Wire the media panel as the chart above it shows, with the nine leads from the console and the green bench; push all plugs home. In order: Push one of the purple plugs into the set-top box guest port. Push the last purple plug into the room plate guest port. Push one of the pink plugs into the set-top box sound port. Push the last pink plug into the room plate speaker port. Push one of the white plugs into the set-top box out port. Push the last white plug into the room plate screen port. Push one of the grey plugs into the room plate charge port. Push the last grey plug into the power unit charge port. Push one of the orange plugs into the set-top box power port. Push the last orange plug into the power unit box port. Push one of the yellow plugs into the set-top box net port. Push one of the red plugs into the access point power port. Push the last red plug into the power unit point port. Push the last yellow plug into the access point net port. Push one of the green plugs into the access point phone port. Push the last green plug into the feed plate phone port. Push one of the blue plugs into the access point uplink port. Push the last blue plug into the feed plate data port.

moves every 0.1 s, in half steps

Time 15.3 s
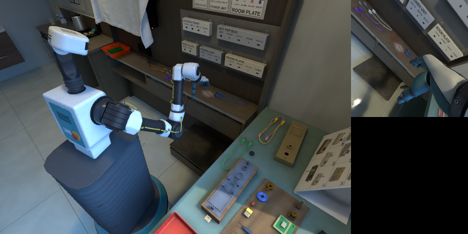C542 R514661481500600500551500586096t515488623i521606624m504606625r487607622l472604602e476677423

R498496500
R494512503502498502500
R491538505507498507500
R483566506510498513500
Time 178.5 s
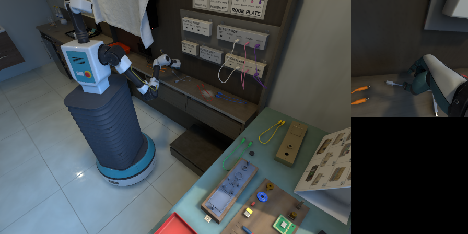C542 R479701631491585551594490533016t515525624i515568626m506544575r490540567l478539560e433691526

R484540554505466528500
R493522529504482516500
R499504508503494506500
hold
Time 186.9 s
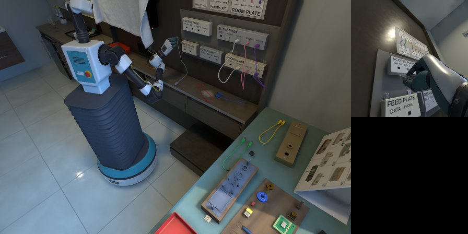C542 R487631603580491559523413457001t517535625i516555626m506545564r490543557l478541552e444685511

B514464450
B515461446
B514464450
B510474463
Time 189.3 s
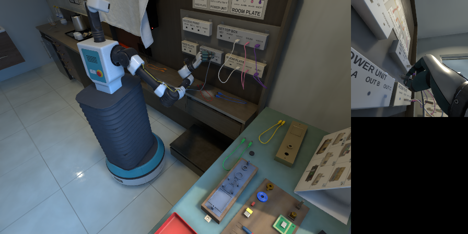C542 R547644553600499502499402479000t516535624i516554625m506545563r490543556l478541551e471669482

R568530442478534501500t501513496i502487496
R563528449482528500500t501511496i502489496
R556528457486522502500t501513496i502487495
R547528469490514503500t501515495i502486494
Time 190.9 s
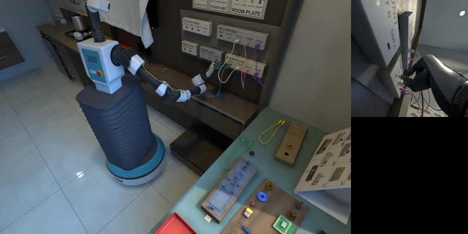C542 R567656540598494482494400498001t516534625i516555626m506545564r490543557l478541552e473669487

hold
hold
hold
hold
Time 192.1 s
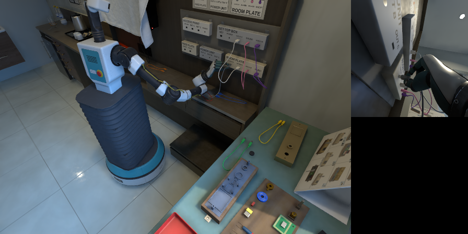C542 R568656541598493483492400500000t515534624i516555626m506545564r490543557l478541552e473670488

R502496504
Ri501491497l501500500
Rt502510497i502489496
Rt502511496i502488495m500500499r500500499
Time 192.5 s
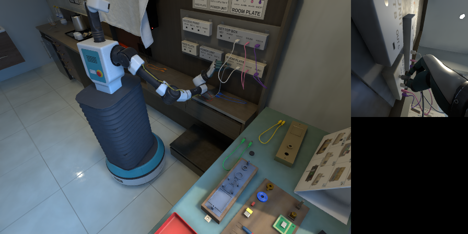C542 R569656541598493483492400500000t515535624i516555626m506545564r490543557l478541552e473670489

Rt502513496i502486495l500500499
Rt503514495i503485494
Rt504524490i505476488m500500501
Rt506536482i508465478l500500501
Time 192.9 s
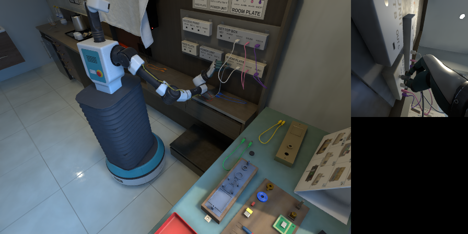C542 R569656541598493483492400500000t515535624i516554625m506545564r490543556l478541551e473670489

R500496502t506537481i508464477m501500500
R502496504m500500499l501500500
R503498506
R503498506
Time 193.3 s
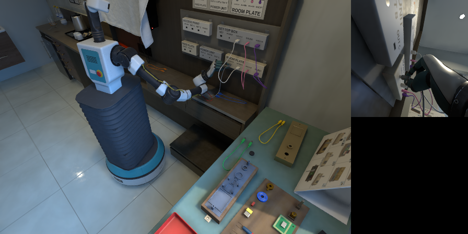C542 R569656541598492482492400500000t515536624i516554625m507545563r490543556l478541551e474670490

hold
hold
hold
R505498506
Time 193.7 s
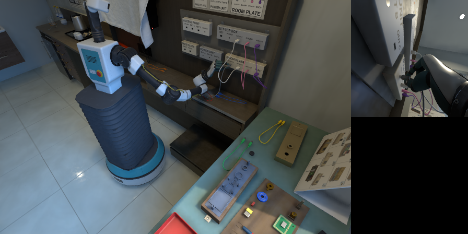C542 R569656542598492482492400500000t515536624i516554625m506545563r490543556l479541551e473670490

R507500507
R511502511
R514504513
R516506514
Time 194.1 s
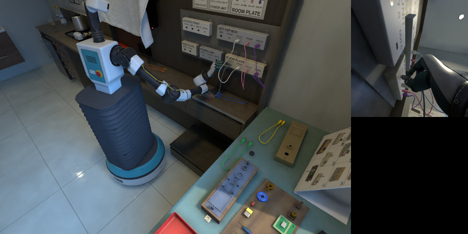C542 R570656542598492482492400499000t514537624i516554625m506545563r490543556l479541551e474671492

hold
hold
R509502507498498502500t506535481
hold
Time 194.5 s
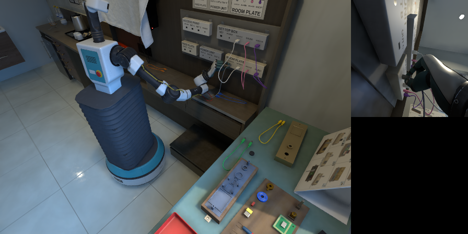C542 R570657543598492482492400500000t514537623i516555626m506545563r490543556l479541551e474672493

hold
R502500504500498500500t503519493i504479491
R498496500t500499500i500499500
R498496500t500498500i500502500
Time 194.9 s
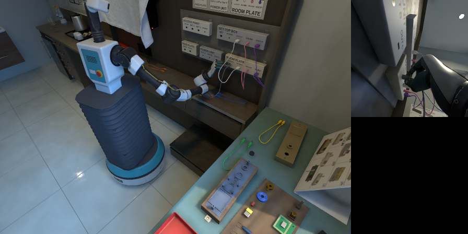C542 R570657543598492483491400499000t514537624i516556626m506545563r490543556l479541551e474671492

R496496500t500496500i499503500
R484496502t501490500i499510499m500500502r500499502l500499501
R468496504t501488501i499512499m500501504r500498504l501497503
R449496508502502500500t501493501i500509499m500500505r500499503l500498505
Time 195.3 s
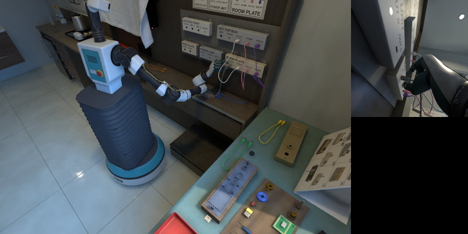C542 R567657544598492483492400500016t514526624i515568625m506545566r490541559l479539553e473671490

R433494514508504503500i500503500m500498507r500499506
R416486520517506512500r500499505l500499503
R402478523526508519500i500499500m500499504r500499505l501500502
R394470520533510528500m500500502l501500502
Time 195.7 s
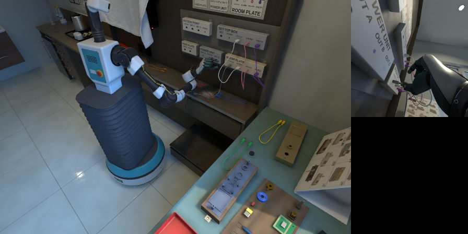C542 R549655547598505479502401486016t515525624i515569625m507543572r490540565l479539557e467676489

R397466514536512534500m500500502
R408468504532512533500l500500501
R427476498523510526500l500500501
R457484497514506515500
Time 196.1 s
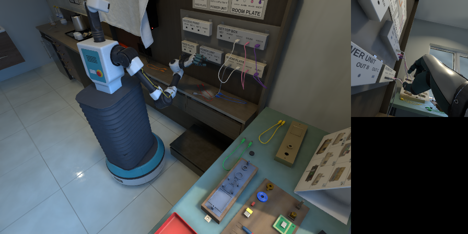C542 R532650548592530475520408465016t515525624i515569625m507543574r490540566l479539559e460685496

hold
R496496500
hold
hold
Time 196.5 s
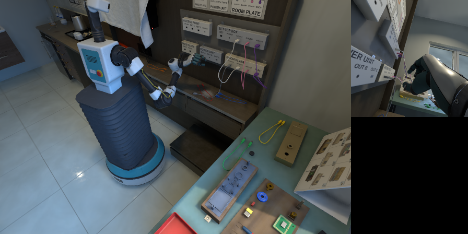C542 R531650548592531475521409464016t515525624i515569625m507543574r490540566l479539559e459686498

hold
hold
R498496502
hold
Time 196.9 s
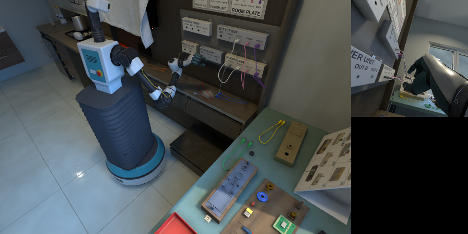C542 R531650548592531475521409464016t515525624i515569625m507543574r490540566l479539559e459686498

hold
hold
Rt500499500i499502501
Rt500492501i499511502
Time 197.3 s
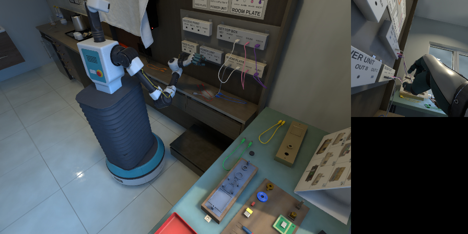C542 R531650548592531475521409464017t515525625i515570626m507543574r490540566l479539559e459686498

Rt500478502i499524502
Rt500469499i500530498
Rt500472497i501524496
hold
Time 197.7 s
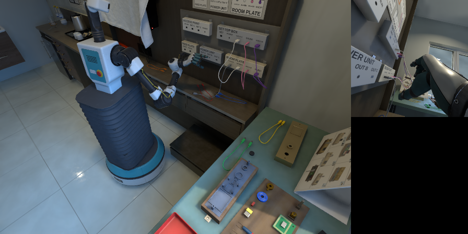C542 R531650548592531475521409464065t515492624i515601625m507543574r490540566l479539559e459686498

hold
hold
hold
hold
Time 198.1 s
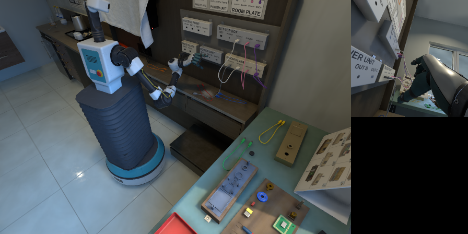C542 R531650548592531475521409464071t515488623i515605624m507543574r490540566l479539559e459686498

B498503495
B492513482
B485525465
B480534452
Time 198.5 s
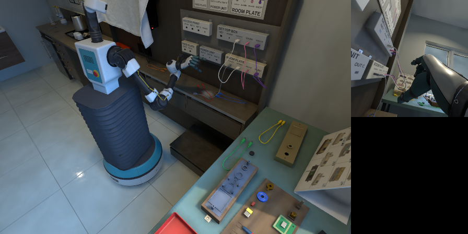C542 R524651536590531468518409463071t515488623i515605624m507543574r490540566l479539559e450686493

B479537447
B481534451
B485525464
B493513482
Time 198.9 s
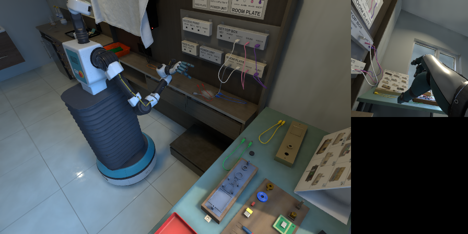C542 R506649516585531457513409461071t515488623i515605624m507543574r490540566l479539559e428686482

R510504501500500502500
hold
hold
hold
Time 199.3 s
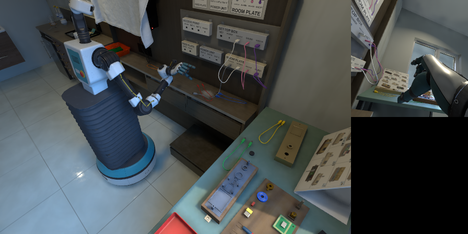C542 R509651516585532457514409460071t515488623i515605624m507543574r490540566l479539559e427686481

hold
hold
hold
hold
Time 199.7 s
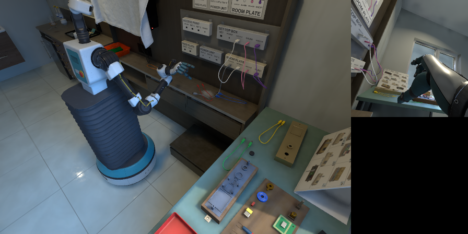C542 R508650516585531457514409460071t515488623i515605624m507543574r490540566l479539559e427686482

R514498517504498516500t500514501i500491501
R530498535506494532500t501516500i500489502
R544506551507486543500t500514497i500487500
R549518555504478550500t500510491i500488491
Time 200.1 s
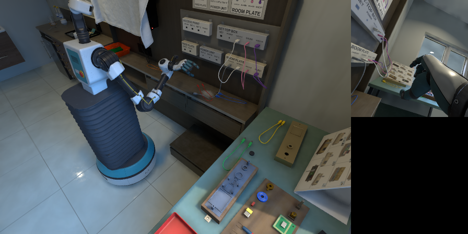C542 R515652524578552464537417459047t515505622i515591625m507543574r490540566l479539559e429687491

R547528555502470552500t501512484i500488488
R540534554500464552500t501510486i501489484
R532536555499460548500t501511491i501490490
R525538558497456545500t501510497i502490495
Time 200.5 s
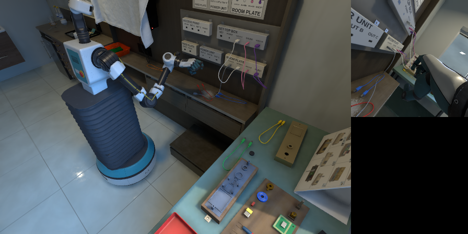C542 R522660534563574479568433470028t516517607i516577609m507543574r490540566l479539559e435686499

R515540561495452543500t500504499i500499498
R509542561495450541500t500507498i501493497m500500498r500500498l500501499
R503542560494448539500t500500499i500496500m500500501r499500500l500500501
R497542559496448537500t500500501r500500501l500500501
